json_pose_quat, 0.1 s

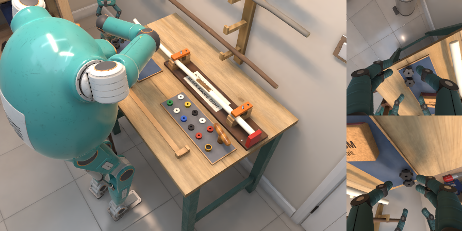R 386 291 816, 36 37 -85, -75 66 -3, 49, tips 0 -34 146, 12 33 147, -12 32 146. L 453 414 851, -1 0 -100, 75 -66 -1, 49, tips 0 34 145, 12 -32 146, -12 -32 147. Base. Camera -255 -813 1849, 41 44 -80, 72 -69 0
{"right": {"position": [0.386, 0.291, 0.816], "rotation": [0.252, -0.399, 0.876, 0.098], "gripper": 0.049, "thumb": [0.000, -0.034, 0.146], "index": [0.012, 0.033, 0.147], "middle": [-0.012, 0.032, 0.146]}, "left": {"position": [0.453, 0.414, 0.851], "rotation": [0.003, -0.910, -0.414, 0.006], "gripper": 0.049, "thumb": [0.000, 0.034, 0.145], "index": [0.012, -0.032, 0.146], "middle": [-0.012, -0.032, 0.147]}, "base": [0.000, 0.000, 0.000]}

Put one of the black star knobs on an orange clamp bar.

{"right": {"position": [0.387, 0.293, 0.811], "rotation": [0.246, -0.401, 0.877, 0.096]}, "left": {"index": [0.012, -0.033, 0.146], "middle": [-0.012, -0.033, 0.147]}}
